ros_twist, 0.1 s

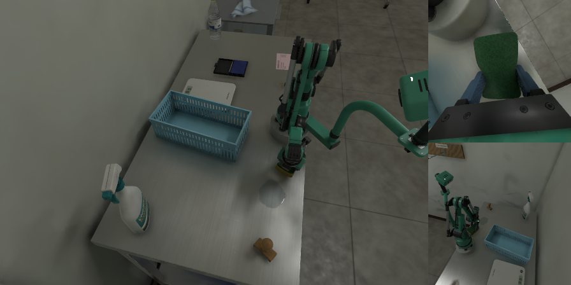R 108 126 26, -34 -24 -91, -41 91 -9, 50. Camera 534 414 763, -28 -54 -80, -86 51 -5

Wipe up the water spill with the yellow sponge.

twist: {linear: {x: 0.001, y: 0.001, z: 0.075}, angular: {x: 0.00, y: 0.00, z: 0.00}}
gripper: {position: 0.049}
